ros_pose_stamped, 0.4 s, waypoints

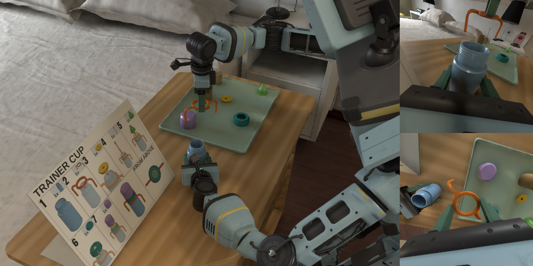R 572 -166 172, 0 -1 -100, 20 -98 1, 61. L 564 -31 48, 29 -94 -18, -96 -29 0, 59. Base. Camera 383 963 996, 13 -76 -64, -99 -17 0
right_pose: {position: {x: 0.5725, y: -0.1656, z: 0.1715}, orientation: {x: 0.995, y: 0.101, z: -0.002, w: 0.003}}
right_gripper: {position: 0.0607}
left_pose: {position: {x: 0.5642, y: -0.0305, z: 0.0479}, orientation: {x: 0.618, y: -0.458, z: 0.513, w: 0.381}}
left_gripper: {position: 0.0588}
base: {forward: 0.0000, left: 0.0000, turn_left: 0.000}

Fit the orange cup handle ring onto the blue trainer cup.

right_pose: {position: {x: 0.5633, y: -0.0671, z: 0.1648}, orientation: {x: 1.000, y: -0.006, z: 0.000, w: 0.000}}
right_gripper: {position: 0.0530}
left_pose: {position: {x: 0.5641, y: -0.0298, z: 0.0469}, orientation: {x: 0.618, y: -0.459, z: 0.513, w: 0.380}}
left_gripper: {position: 0.0489}
base: {forward: -0.0001, left: 0.0001, turn_left: 0.000}
